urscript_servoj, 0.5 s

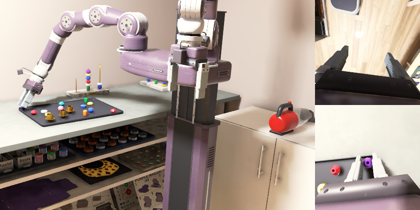R joints 69 80 9 60 63 34 57, 353 -644 34, 54 -1 -84, -2 -100 0, 27. L joints 34 9 18 116 0 37 -34, 325 364 308, 0 0 -100, 0 100 0, 94. Torso joints 871. Base. Camera 1077 1025 534, -67 -69 -26, -72 69 5
servoj([1.2090, 1.4049, 0.1506, 1.0494, 1.0951, 0.6013, 1.0015]) # right
rq_move(182) # right
servoj([0.5891, 0.1587, 0.3079, 2.0314, 0.0006, 0.6451, -0.5897]) # left
rq_move(0) # left
set_torso([0.871])
set_base([0.000, 0.000, 0.0000])

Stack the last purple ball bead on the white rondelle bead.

servoj([1.3227, 1.1071, 0.2915, 1.3009, 1.3116, 0.5074, 0.8894]) # right
rq_move(209) # right
servoj([0.5884, 0.1580, 0.3078, 2.0319, 0.0003, 0.6452, -0.5888]) # left
set_base([0.000, 0.000, -0.0002])
